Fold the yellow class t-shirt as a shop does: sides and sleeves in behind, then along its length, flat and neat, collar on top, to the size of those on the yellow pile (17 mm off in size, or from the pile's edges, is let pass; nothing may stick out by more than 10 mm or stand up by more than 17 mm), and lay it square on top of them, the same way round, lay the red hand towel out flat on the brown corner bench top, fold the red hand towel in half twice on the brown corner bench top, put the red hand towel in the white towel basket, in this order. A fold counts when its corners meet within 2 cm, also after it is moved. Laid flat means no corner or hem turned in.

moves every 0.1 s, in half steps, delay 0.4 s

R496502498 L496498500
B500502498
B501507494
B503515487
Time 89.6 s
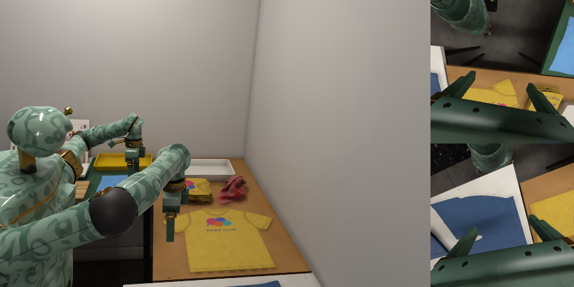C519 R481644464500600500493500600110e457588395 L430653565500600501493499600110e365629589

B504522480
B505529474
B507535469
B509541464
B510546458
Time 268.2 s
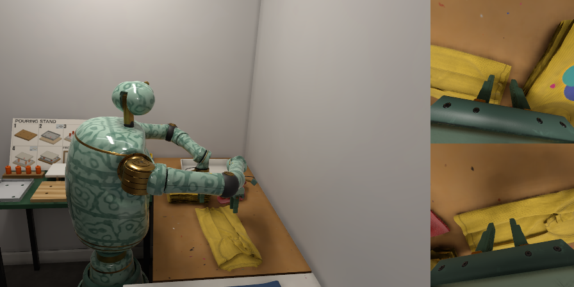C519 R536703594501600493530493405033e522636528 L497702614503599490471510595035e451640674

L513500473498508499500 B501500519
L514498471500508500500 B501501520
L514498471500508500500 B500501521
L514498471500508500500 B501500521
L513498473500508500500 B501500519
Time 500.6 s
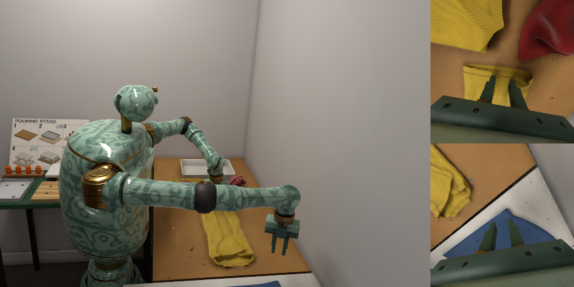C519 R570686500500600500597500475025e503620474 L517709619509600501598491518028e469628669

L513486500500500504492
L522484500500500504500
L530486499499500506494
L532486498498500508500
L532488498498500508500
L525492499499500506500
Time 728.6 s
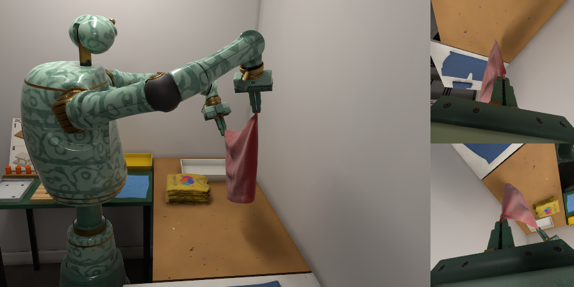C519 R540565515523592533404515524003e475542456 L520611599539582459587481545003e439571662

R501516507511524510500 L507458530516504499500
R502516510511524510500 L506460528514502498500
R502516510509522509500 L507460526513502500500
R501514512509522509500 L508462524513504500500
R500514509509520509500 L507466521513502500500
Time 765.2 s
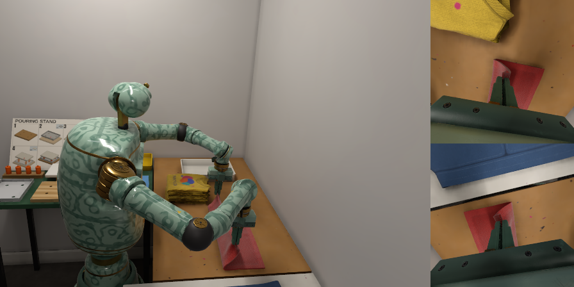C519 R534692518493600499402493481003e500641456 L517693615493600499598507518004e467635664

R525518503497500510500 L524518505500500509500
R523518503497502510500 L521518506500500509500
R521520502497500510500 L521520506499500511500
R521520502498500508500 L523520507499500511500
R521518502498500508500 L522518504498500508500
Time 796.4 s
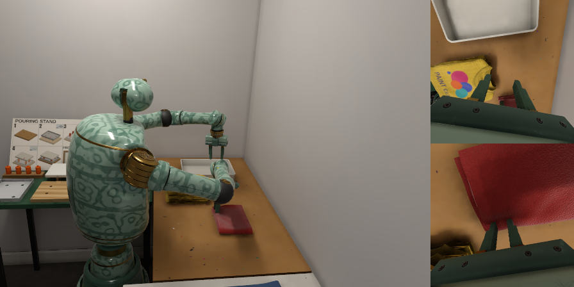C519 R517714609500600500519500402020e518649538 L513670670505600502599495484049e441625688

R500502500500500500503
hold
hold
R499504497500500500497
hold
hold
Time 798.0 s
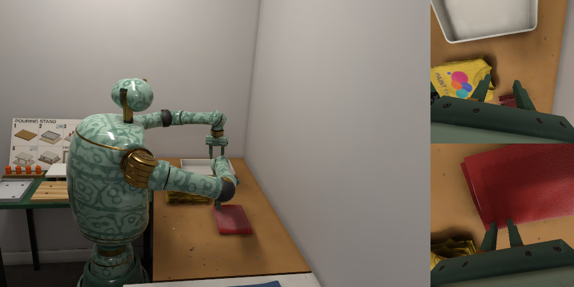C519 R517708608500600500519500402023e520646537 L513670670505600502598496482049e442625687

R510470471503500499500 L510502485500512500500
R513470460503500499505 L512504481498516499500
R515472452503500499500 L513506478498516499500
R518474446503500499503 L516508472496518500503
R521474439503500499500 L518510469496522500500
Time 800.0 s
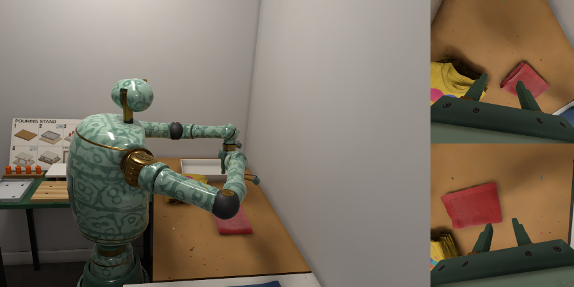C519 R534682561504599511519510402042e519632483 L529681643504599488562488423063e459636669

R511492456503500499500 L512540457496528494500
R509494460503500499500 L511538459496526494500
R507494468503500499500 L510536462496522494500
R506496474503500499500 L508530470496518496500
R503498481 L505520480497514496500
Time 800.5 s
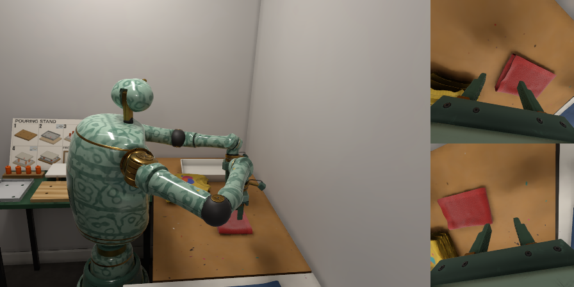C519 R538679547505599516519515403049e511629469 L534692630504598483537483409069e463644658

R502498487 L503512486499508497500
L501506494
L499502497500502500500
R500498500
hold
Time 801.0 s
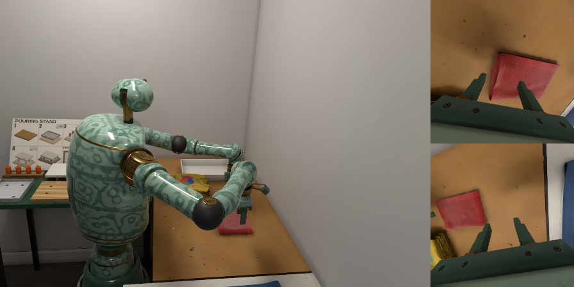C519 R540678539505598518519517403049e506628464 L537700623504598479519479404069e465648651

hold
L500504500
L500510500
L498518499503500499500
L498524499504500500500
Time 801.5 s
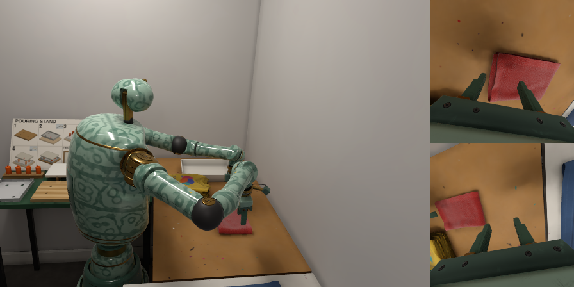C519 R540678539505598518519517403049e506628464 L537701622503598479518479404069e465648650

L501528498504500500500
L501530498504498500497
L499528497
L499522497502500501500
L500518500
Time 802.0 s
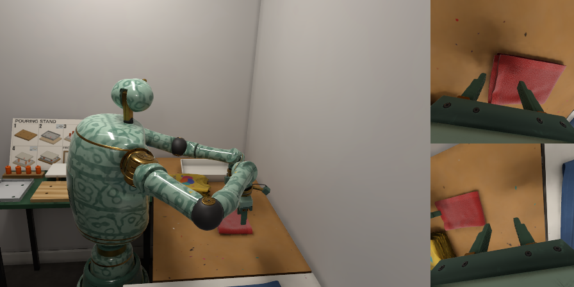C519 R540678539505598518519517403049e506628464 L537705622503598481518481403069e465649649

L498514499
L498512499
L500510500
L498510499
L498508499
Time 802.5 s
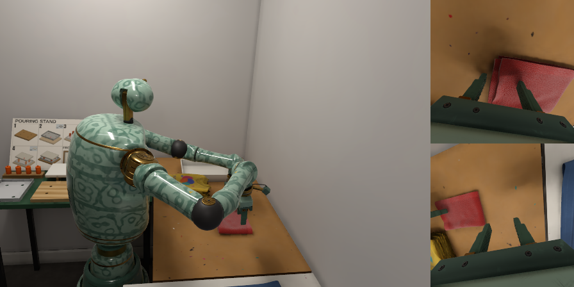C519 R540678539505598518519517403049e506628464 L537712622503599483518483403066e465652645

L499506502
hold
L500504500
hold
hold
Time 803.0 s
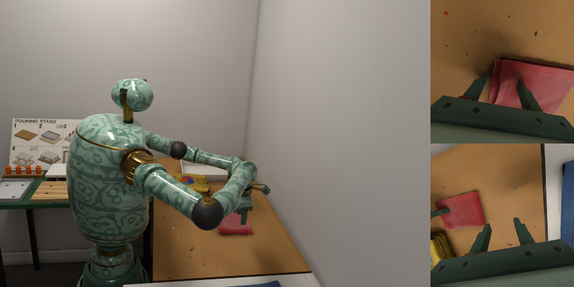C519 R540678539505598518519517403049e506628464 L537714622503599484518483403066e465652644

L500504500496500500500
L500506500492500498496
L499506497492500498500
L500508496494500499493
L499508493494500499500
L500506491494500499496
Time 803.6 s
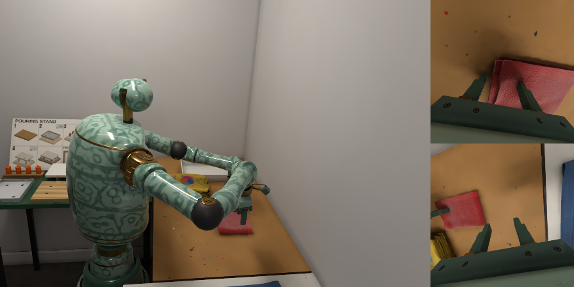C519 R540678539505598518519517403049e506628464 L537714622504598482518481404064e465653645

L501506489494502499500
L502506487492502498493
L502506487492500498500
L503506490492500498496
L502506487491500500500
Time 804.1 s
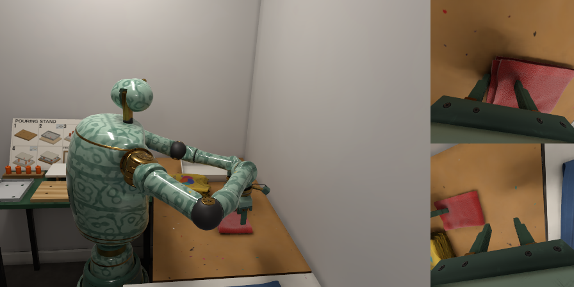C519 R540678539505598518519517403049e506628464 L537714621504598479518478404054e464653646

L501506489491502500495
L502506487490502497500
L501506489490500497495
L502506487489500499500
L503504490487500498495
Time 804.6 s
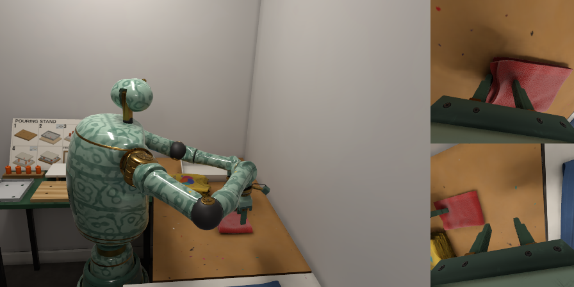C519 R540678539505598518519517403049e506628464 L537714620505596473518473405040e464654645

L502506487487500496500
L502504492488500496496
L503506490486502497500
L503504490486502497495
L501504489484500496500
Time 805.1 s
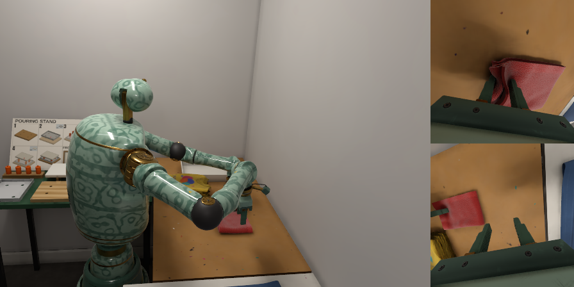C519 R540678539505598518519517403049e506628464 L538714618506594466518466408031e463655646

L502504492481500497495
L501504489479500496500
L500504491484500496491
L500504491489500499490
L501500494496500500493
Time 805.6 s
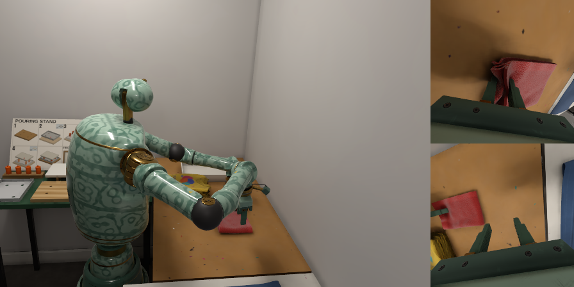C519 R540678539505598518519517403049e506628464 L538714617509589455516454413019e462657648

L500502496498500499493
L499504497500500500493
L498504499500500500494
L498506499500500500494
hold
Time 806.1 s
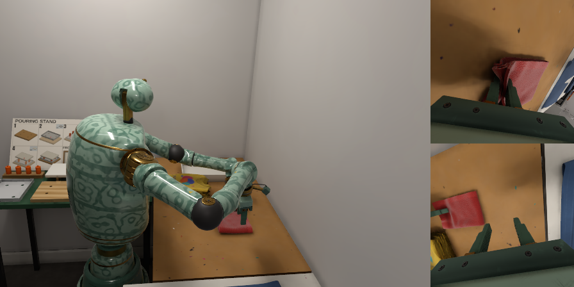C519 R540678539505598518519517403049e506628464 L538714615510584446515445418013e461658647

hold
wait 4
L500500500502500501500
L501496498504500502500
L501488494506500501500
L501478494509500500500e502486510
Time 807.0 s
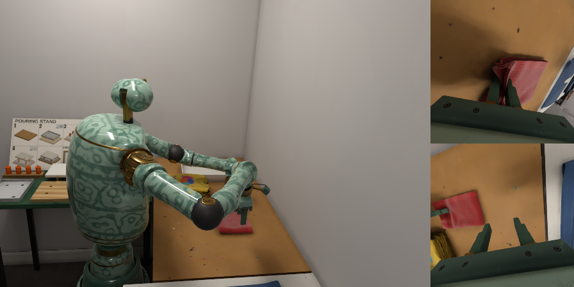C519 R540678539505598518519517403049e506628464 L538714615511583446515445418012e461659648

L504470493509500500500
L504462491509500500500
L504458488512500499500
L504456491513500500500
L503456490513500500500
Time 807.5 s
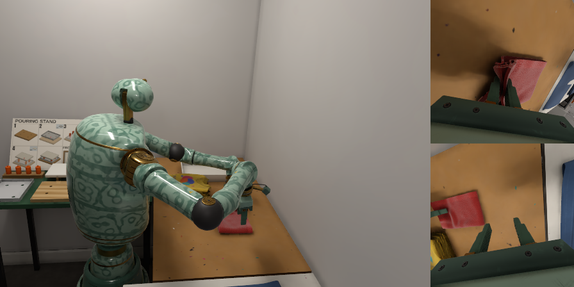C519 R540678539505598518519517403049e506628464 L539710614510586451516450415012e461657648

L504456488513500500500
L504460488513500500500
L503462490513500500500
L502468492511500501500
L502472492509500500500
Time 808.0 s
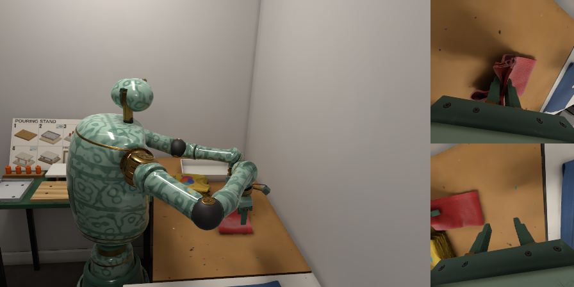C519 R540678539505598518519517403049e506628464 L540698611511592461516460410012e464650649

L501480494
L501486498504500500500
L500494500
hold
hold
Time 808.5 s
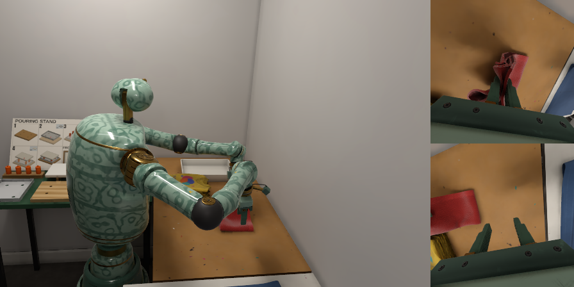C519 R540678539505598518519517403049e506628464 L541690609511594469516468407012e467645648

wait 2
L500494500503500499500
L502486501
L502476501505498498500
L503468504506496496500
L505460507508496497500
L506454505508498497500
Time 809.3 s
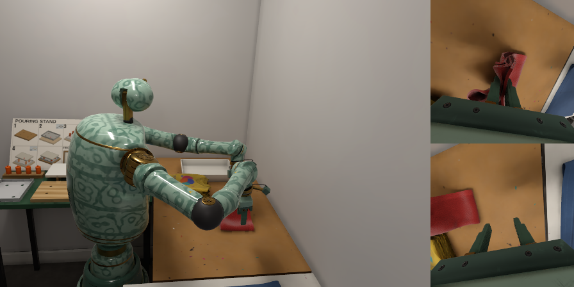C519 R540678539505598518519517403049e506628464 L541689609511595471517469406012e467644647

L506450505509496495500
L508446506510496494500
L507444508512494495500
L507444508511494496500
L507448508509494495500
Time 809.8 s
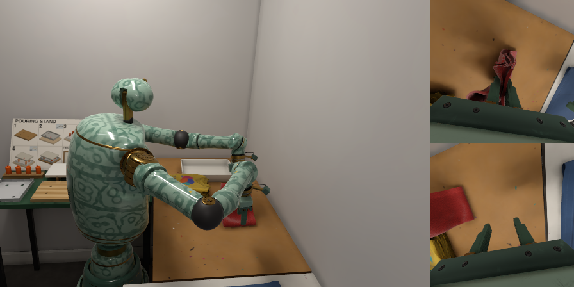C519 R540678539505598518519517403049e506628464 L543680610514596476518473405012e468639648

L507450508509494495500
L505456509509494495500
L504462511506494496500
L502470514506492496500
L501472521505490498500
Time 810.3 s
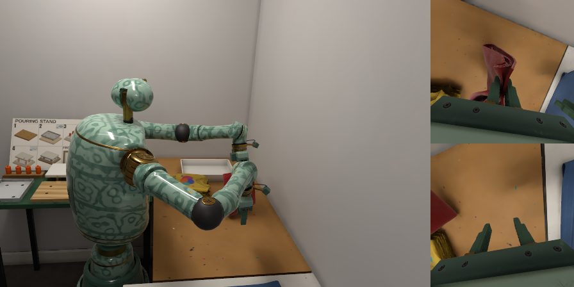C519 R540678539505598518519517403049e506628464 L545666611520597485522480404012e470630647

L500472527504490497500
L497474532504488497500
L496474540501484498500e488480530
L495474547501482498500
L495476551500482500500
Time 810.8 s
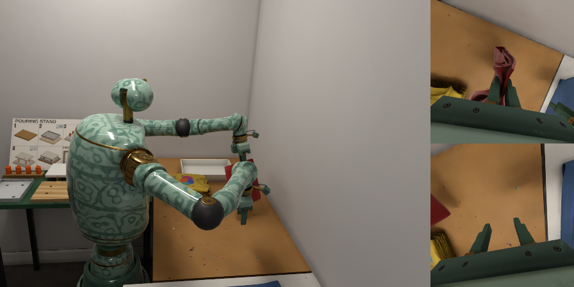C519 R540678539505598518519517403049e506628464 L546655616524597492529485405012e470623649

L494480553500482500500
L493482555499480497500
L492486556499480497500
L490490555499480497500
L489492553499480497500
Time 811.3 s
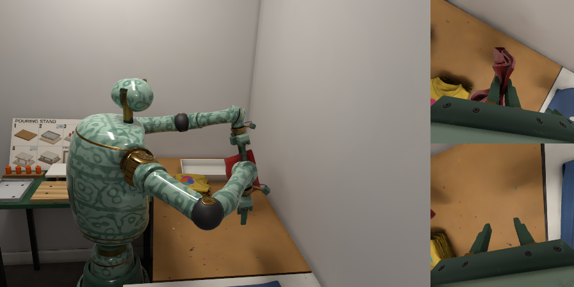C519 R540678539505598518519517403049e506628464 L545649626527596496540485409011e467619655

L490496551498480499500
L490498551498478499500
L490500555497476496500
L489500557497476496500
L489500559497476496500
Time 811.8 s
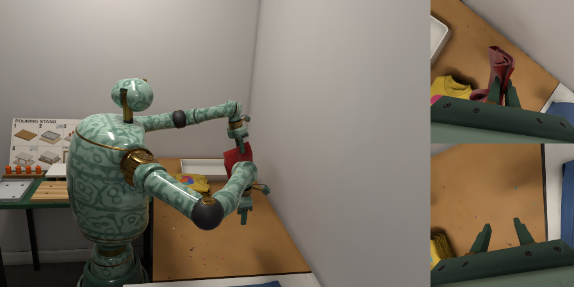C519 R540678539505598518519517403049e506628464 L543646641530595500555483418011e463618664

L489500559495474497500
L486500560495474497500
L485500562496474496500
L487500563496474496500
L487500563496472496500
